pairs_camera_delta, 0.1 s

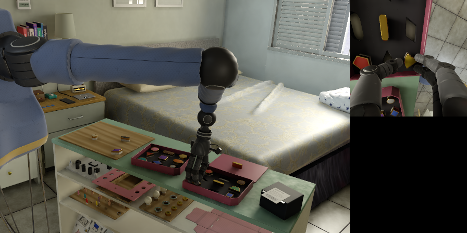R 92 259 1473, -14 97 21, -54 11 -84, 28, tips 0 -26 177, 15 24 178, -15 25 178. Base. Camera 798, 5 -94 -35

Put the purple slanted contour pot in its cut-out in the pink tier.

position x=+1 y=-12 z=-4 grip=-1 thumb thumb_x=+0 thumb_y=+0 thumb_z=+0 index index_x=+0 index_y=+1 index_z=+0 middle middle_x=+0 middle_y=+0 middle_z=+0 | base forward=+0 left=+0 turn_left=+0.0
